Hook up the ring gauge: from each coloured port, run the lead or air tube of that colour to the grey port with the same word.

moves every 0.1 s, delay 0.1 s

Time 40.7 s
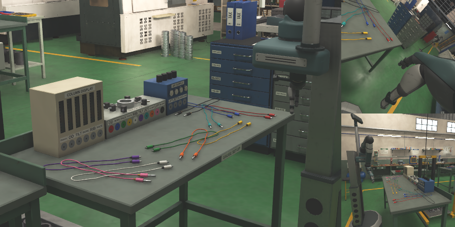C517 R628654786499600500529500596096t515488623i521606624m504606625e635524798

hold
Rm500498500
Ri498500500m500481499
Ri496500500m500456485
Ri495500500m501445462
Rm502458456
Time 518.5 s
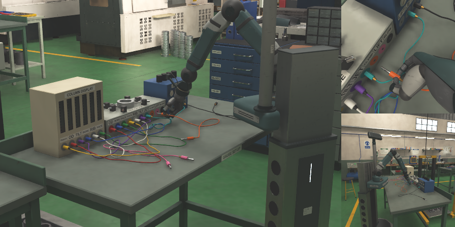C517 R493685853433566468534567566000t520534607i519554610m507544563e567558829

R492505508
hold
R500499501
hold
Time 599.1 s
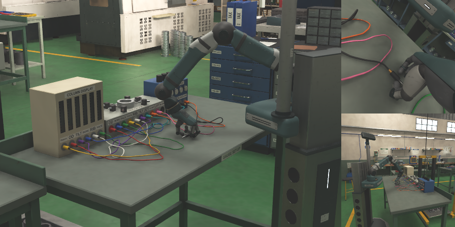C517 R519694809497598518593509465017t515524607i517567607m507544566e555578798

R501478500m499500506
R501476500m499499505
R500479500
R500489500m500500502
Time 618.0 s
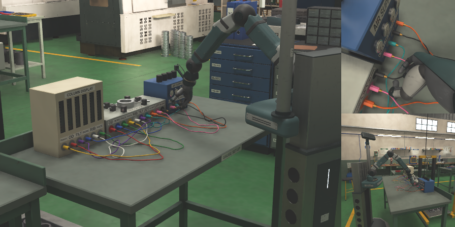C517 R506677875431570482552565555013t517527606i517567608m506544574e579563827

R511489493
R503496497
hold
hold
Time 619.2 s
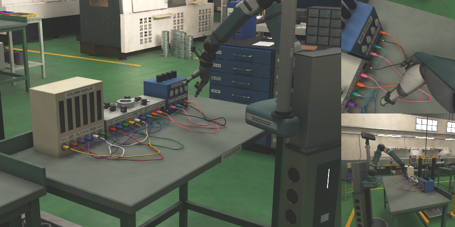C517 R525651862431570482552565555069t517490624i515605624m506544574e601544810

R509486493
hold
hold
Rt500499500
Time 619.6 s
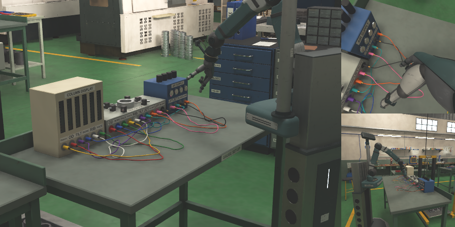C517 R529646859431570482552565555071t515488623i515606624m506544574e608541804

hold
hold
hold
hold
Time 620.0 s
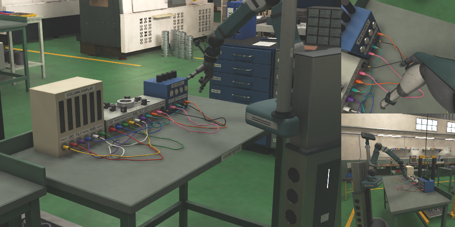C517 R529646859431570482552565555072t515487623i515606624m506544574e608541804

hold
hold
hold
hold
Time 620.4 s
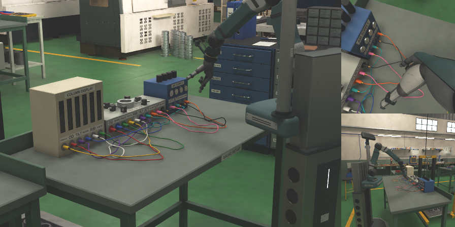C517 R529646859431570482552565555072t515487623i515606624m506544574e608541804

done
